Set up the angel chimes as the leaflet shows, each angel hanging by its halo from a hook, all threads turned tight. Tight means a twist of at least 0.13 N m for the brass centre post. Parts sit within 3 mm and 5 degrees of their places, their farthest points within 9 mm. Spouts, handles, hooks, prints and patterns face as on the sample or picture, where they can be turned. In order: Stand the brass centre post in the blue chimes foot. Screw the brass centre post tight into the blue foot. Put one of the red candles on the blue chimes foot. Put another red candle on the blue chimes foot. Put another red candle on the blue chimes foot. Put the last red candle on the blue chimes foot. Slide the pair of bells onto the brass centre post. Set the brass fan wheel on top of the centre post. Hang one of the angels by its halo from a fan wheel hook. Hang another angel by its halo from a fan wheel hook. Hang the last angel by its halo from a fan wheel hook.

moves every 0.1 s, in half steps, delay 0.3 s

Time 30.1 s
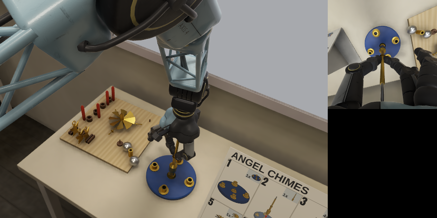C544 R525673386500600500446500584001t500487675i530594676m500511678r470599675e496514318

R496506501500616500500
R496506501500616500500e462494545
R496506501500614500500
R497506503499614501500
R497506503500616500500
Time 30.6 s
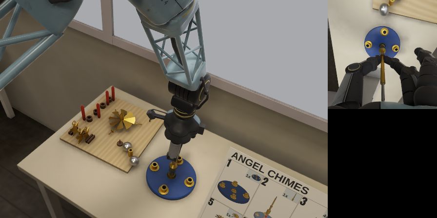C544 R525673386500600500540500591001t500487675i530594676m500511678r470595676e487510329

R497504503500608500500
R497504503500592500500
R499506501500564500500
R497504503500534500500
hold
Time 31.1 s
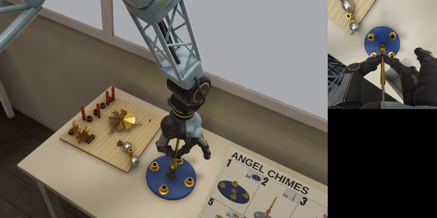C544 R525673386500600500598500520001t500487675i530594676m500511678r470595676e477509339

hold
R499502501t500523487m500463478r500499500
Rt500509496m500484494r500499500
R499500501t500499500m500499500r500501500
R497498503500496500500m500501500r500501500
R497498503500474500500
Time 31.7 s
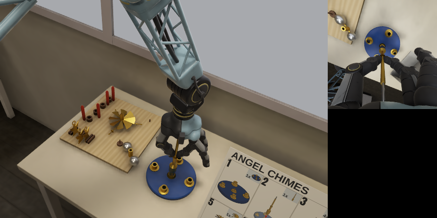C544 R525673386500600500600500498001t500487675i530594676m500511678r470594676e474509343

R499498501499446501500t500500499m500500499
R500500500499416501500t500497500i500504498m500501499r500503498
R500500500500398500500t500493500i500511495m500505499r500511494
R499500499500388500500t500492500i500519490m500506499r500517491e545502451
R500498497500386500500t500495500i500516491m500504500r500516490
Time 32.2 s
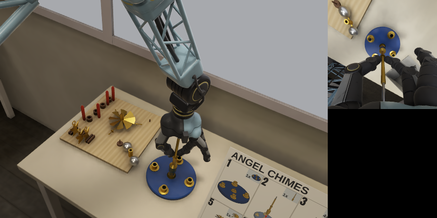C544 R525673386500600500597500523007t500485675i530594676m500515678r470596676e475508341

R501500499499386501500t500498501i500517488r500515489
R501500501499386501500i500512491r500512490
R500500503500388500500i500509493r500509494
R500500500500388500500i500505496
R500500497500388500500r500503498
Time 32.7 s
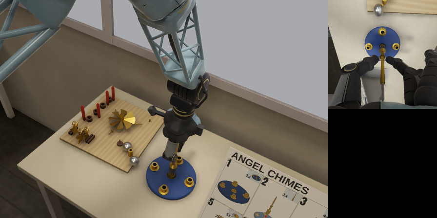C544 R525673386500600500536501593019t500478676i530617663m500520678r470617663e485509330

R500500500500386500500
R500500500500388500500e542522451
R500502500500392500500
R500502500500396500500
R500500500499396499500
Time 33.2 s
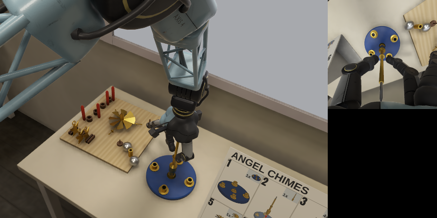C544 R525673386500600500442500581019t500478676i530624657m500520678r470625657e494513320

R500500500499396499500e532528461
R500500500500398500500
R501500499499400501500
R500500500500400500500
R499500501499404499500e526528467
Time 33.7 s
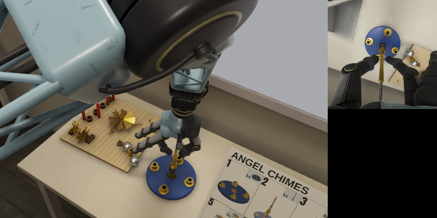C544 R525673386501600500400501503019t500478676i530624657m500520678r470625657e503519310

R499500499499416499500
R500500500500434500500
R499500501500464500500
R500500500500488500500
hold
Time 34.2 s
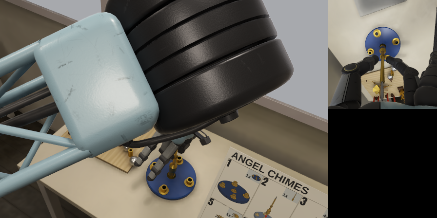C544 R525673386501600500429500430019t500478676i530624657m500520678r470625657e510526301

hold
Rt500503500m500498501
Rt500506500m500496501
Rm500495500
Rt500506500m500494500
Rt500506500m500494500
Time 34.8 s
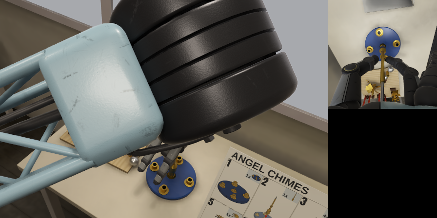C544 R525673386500600500436500423018t500478676i530624657m500520678r470625657e511527299

Rt500506500m500494500
Rt500503499m500495498
Rt500514493i500496503m500478489r500497502
Rt500524486i500493506m500462477r500494506
Rt500530482i500492506m500455469r500493506
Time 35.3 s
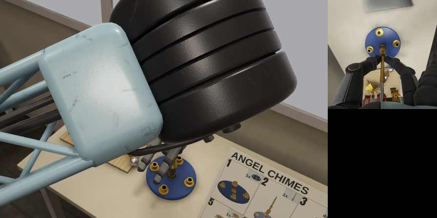C544 R525673386500600500436500423005t500486677i530624657m500514679r470625657e511527299

R500500500i500492506m500456470r500492506
R500502500i500492506m500455470r500492506
R500506500500508500500i500492505r500492506
R500506500500530500500i500492505r500492505
R500506500500558500500i500492505m500455471r500492505
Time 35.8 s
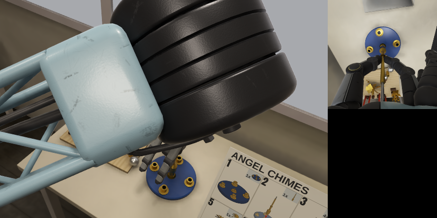C544 R525673386500600500436500423001t500488675i530615665m500512678r470616664e511527299

R499506499501580499500t500528484i500492505r500492505e483480525
R499504499501594499500i500492505r500492505
R499504499501600501500i500492504
R497504500501600501500
R497506500500602500500
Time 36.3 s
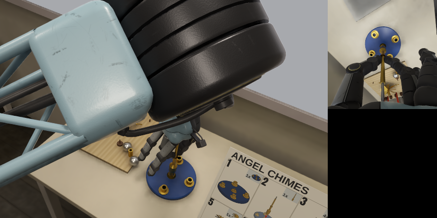C544 R525673386501600500410500456001t500488675i530602673m500512678r470604672e509525303

R497504500500604500500
R497504500500606500500e470478540
R497504500501606499500
R497504500500610500500
R496504501500612500500
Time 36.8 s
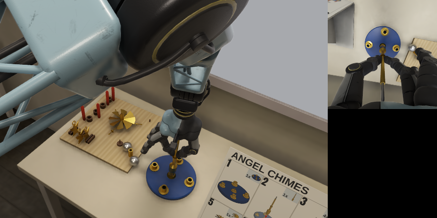C544 R525673386500600500409500541001t500488675i530596676m500512678r470599675e502518311

R496504501500614500500
R496504501500616500500
R497504503500616500500e464488546
R497504503500616500500
R497504503500614500500
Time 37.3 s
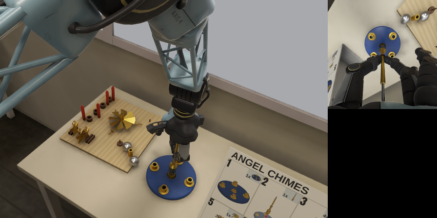C544 R525673385500600500480500598001t500488675i530596676m500512678r470599675e493512322

R497504503500614500500
R497504503500616500500
R497504503500616500500
R497504503500610500500
R499504501500592500500
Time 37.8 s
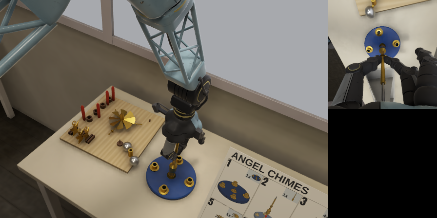C544 R525673385500600500571500571001t500488675i530596676m500512678r470599675e484509332

R499504501500568500500
R499504501500536500500
hold
hold
R499502501t500525487i500499500m500461476
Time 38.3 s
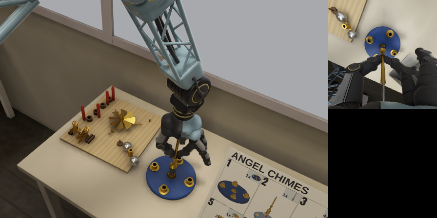C544 R525673386500600501600500501001t500488675i530596676m500512678r470599675e475509342

R499500501t500511495m500482492
R499498501t500499500i500501500m500499500
R499498501500496500500i500501500m500501500
R499498501500474500500e513500485
R499498501500446500500t500500499
R500498500500418500500t500498499m500500499
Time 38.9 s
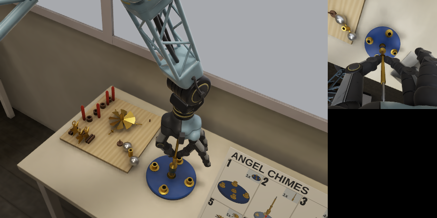C544 R525673386500600500600500499004t500486675i530596676m500514678r470599675e474508343

R501498499500398500500t500493500i500507497m500504499r500506497
R501500499499388501500t500492500i500517490m500505499r500514491
R503500500499386501500t500495501i500517490m500504500r500518488
R501500501500386500500i500516489r500516489
R500500500500388500500i500513490r500512491
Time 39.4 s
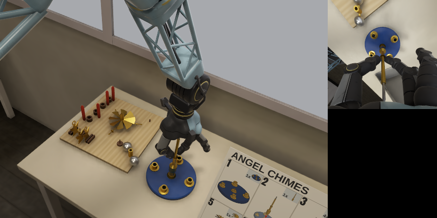C544 R525673386500600500582500557011t500482675i530600674m500517678r470603673e479508336

R499500499500388500500i500510492r500507494e542512454
R500502500500386500500r500504496
R501500499500386500500
R500500500499388499500i500501499
R500500500499390499500e538522455
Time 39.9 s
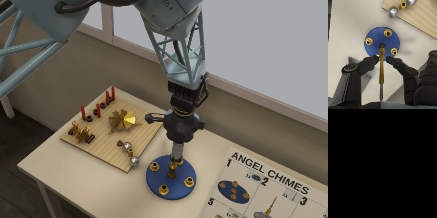C544 R525673386500600500497500600018t500479676i530623659m500520678r470623659e489511326

R500502500500392500500r500501499
R501500499500394500500
R500498500500396500500
R499500501500398500500
R500500500500398500500
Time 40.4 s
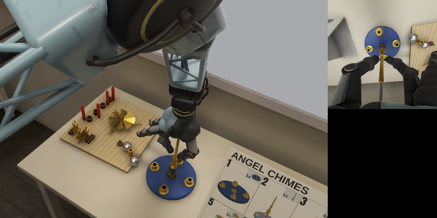C544 R525673386500600500416500554018t500479676i530625657m500520678r470624657e499516315

R501502499499398499500e532532461
R499500501499400499500
R499500501499404501500e533540457
R500500500500416500500e528536462
R501500499500434500500
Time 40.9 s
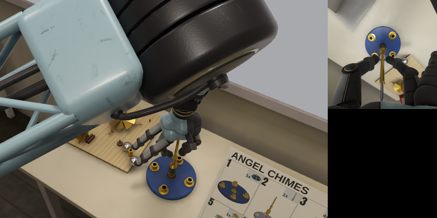C544 R525673386501600500405501468018t500479676i530625657m500520678r470625657e506522305

R500500500500464500500
hold
R500500500500500500500
hold
hold
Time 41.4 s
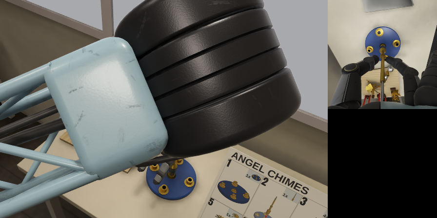C544 R525673386500600500436500423018t500479676i530625657m500520678r470625657e512529298

hold
R499506499
R499510499
hold
hold
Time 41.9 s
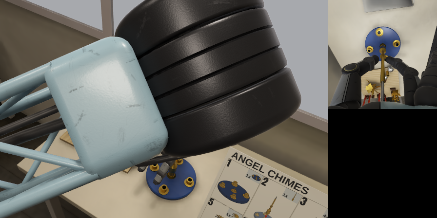C544 R525673386500600500436500423018t500479676i530625657m500520678r470625657e512529298

hold
Rt500501500m500499500
Rt500505500m500496500
hold
Rt500505500m500496500
Rt500505500m500496500
Rt500505500m500496500
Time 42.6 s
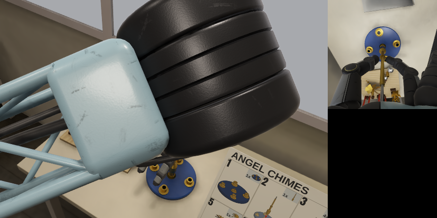C544 R525674386500600500436500423016t500480676i530625657m500519678r470625657e512529298

Rt500499500m500496500
R499500499t500505498i500499501m500493497r500499501
Rt500517492i500495504m500475488r500495504
Rt500528485i500493506m500462476r500493506
R500500500t500530483i500493506m500458473r500492506
R500504500t500530483i500492506m500458472r500492506
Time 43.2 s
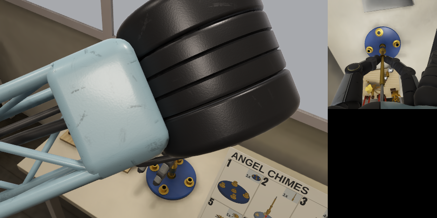C544 R525674386500600500436500423005t500485676i530625657m500513678r470625657e512529298

R500506500500504500500i500492506r500492506
R500508500501526499500i500492506r500492505
R499508499501552499500i500492505r500492505
R499508499501578499500i500492505r500492505e469462543
R499508499501592499500r500492505e465460550
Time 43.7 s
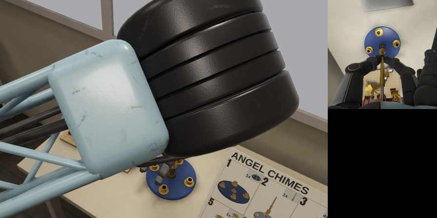C544 R525674386500600500436499424002t500487675i530614666m500512677r470614665e512530298

R499506499501600499500i500494503m500458473r500492504e464462549
R499506499501602499500r500491504
R499506499501604499500i500495502r500493503
R499506499501606499500i500495502
R499506499500606500500
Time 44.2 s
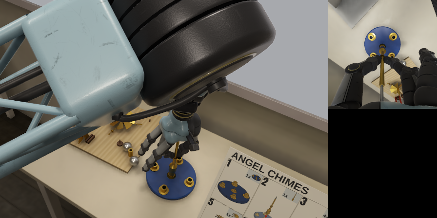C544 R525674386500600500403500477002t500487675i530603673m500512677r470601673e506522307

R499506499500608500500i500496502
R497506500499610499500e464480546
R496506499499612499500
R497506500499614499500
R496506499499614499500
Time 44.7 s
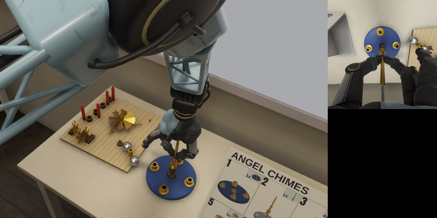C544 R525674386499600500422499562002t500487675i530596676m500512677r470595676e498516316

R496506499499614499500
R496506499500616500500
R497506500499616501500
R497506500499616501500
R497506500497614500500
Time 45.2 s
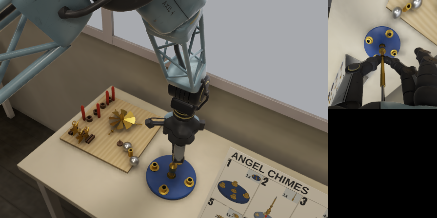C544 R525675386500600501508499600002t500487675i530594677m500512677r470595676e489511327

R496506499497614500500
R496506499499610501500e464502543
R497506500499596501500
R497506500499572501500
R497506500499538501500
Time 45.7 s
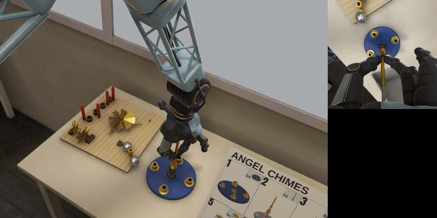C544 R525675386500600501587499549002t500487675i530594677m500512677r470595676e478509338

R497506500499514501500
hold
hold
R497504500t500519490m500470484
R497502500t500505498m500492497
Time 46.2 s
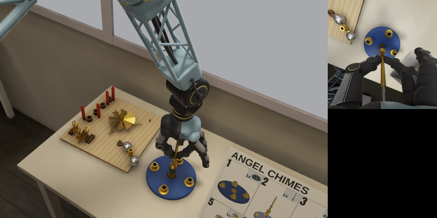C544 R525675386501600501600499499002t500487675i530594677m500512677r470595676e473509344

R497500500t500499500m500501500
R497498500
R499498501492496500500t500499500
R499500501482494498500t500499500m500499500
R497502506472490497500t500496500i500502499m500502500r500502499
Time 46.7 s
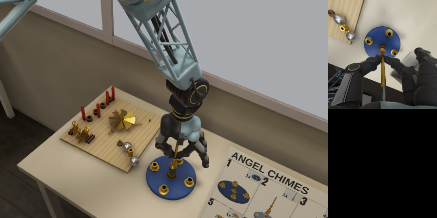C544 R525674386501600500600499499003t500486675i530594677m500513677r470595676e473509344

R498502507465488495500t500491500i500514493m500507500r500513494
R498500507462486495500t500488500i500517491m500512499r500517491
R498502507459486495500t500487501i500516490m500514500r500520488
R500506506458486494500t500490500i500515490m500510500r500516489
R498516507461484494500i500513490m500505501r500512491
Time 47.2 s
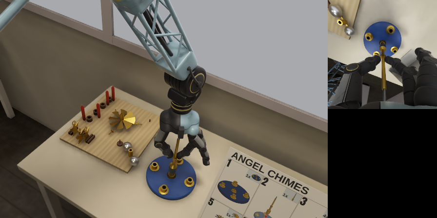C544 R525674386502599484600498505012t500482675i530598675m500517678r470598674e466514355

R497552506469482494500t500497500i500510492r500507494
R497586503477482494500r500504496e486594552
R499594499486486494500e495588541
R501572501492490497500t500499500e494566528
R499536501496494499500i500501499r500501499e493534515
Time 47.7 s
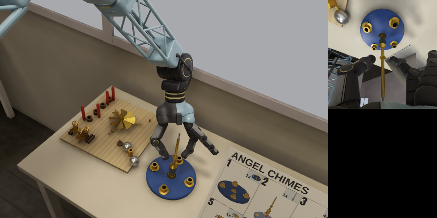C544 R525678387510589455598498518039t500469675i530622660m500531678r470622659e455530371

R499512501
hold
R500500497
hold
Rt500503500m500496500
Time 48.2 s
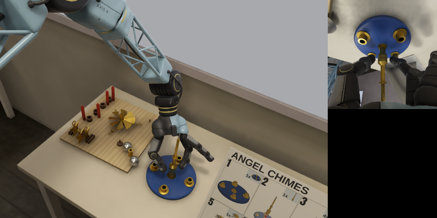C544 R525693387516585449596498526040t500468676i530624657m500531678r470624657e454544378

Rt500504500m500494500
Rt500504500
Rt500504500m500494500
Rt500504500m500494500
Rt500504501m500494500
